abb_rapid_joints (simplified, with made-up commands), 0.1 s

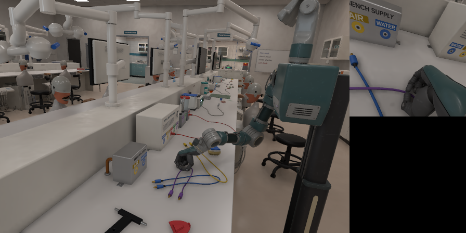R joints 14 10 -50 101 -15 -77 80, 477 63 856, 11 27 -96, 93 -37 0, 0, tips 18 37 106, 19 52 108, 6 43 74, -10 40 66, -22 38 59. Torso joints 817. Base. Camera 279 959 1385, 26 -93 -27, -96 -28 6
MoveAbsJ [13.8,10.1,-50.1,100.9,-14.6,-77.0,80.4], v10, fine, tool0;
g_MoveTo 0.0;
Set_thumb [17.8,36.6,106.3];
Set_index [19.2,51.9,108.1];
Set_middle [6.2,43.3,73.7];
Set_ring [-9.9,40.4,65.7];
Set_little [-21.7,38.5,59.0];
Set_torso [816.7];
Set_base [0.0,0.0,0.0];

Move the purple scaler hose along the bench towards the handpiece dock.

MoveAbsJ [13.8,10.1,-50.0,101.0,-14.5,-77.1,80.3], v10, fine, tool0;
g_MoveTo 0.5;
Set_thumb [17.7,40.0,106.3];
Set_index [20.4,47.0,107.0];
Set_middle [5.8,43.3,73.8];
Set_ring [-10.1,40.8,65.9];
Set_little [-20.7,38.5,58.7];
Set_base [0.1,0.1,0.0];
